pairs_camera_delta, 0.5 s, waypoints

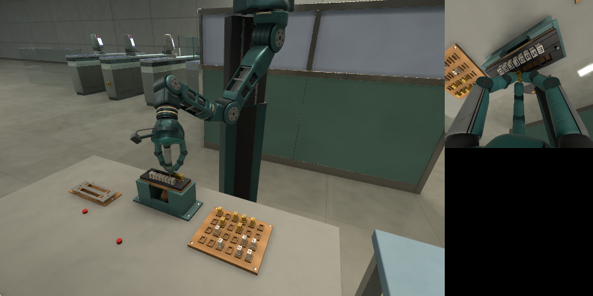R -159 61 682, -2 90 43, -9 -43 90, 9, tips 0 -13 152, 11 7 153, -11 6 153. Base. Camera 486, 2 -90 -43

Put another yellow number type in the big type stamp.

position x=+0 y=+5 z=+2 grip=-9 thumb thumb_x=+0 thumb_y=+4 thumb_z=-1 index index_x=-4 index_y=-4 index_z=-3 middle middle_x=+4 middle_y=-3 middle_z=-2 | base forward=+0 left=+0 turn_left=+0.0
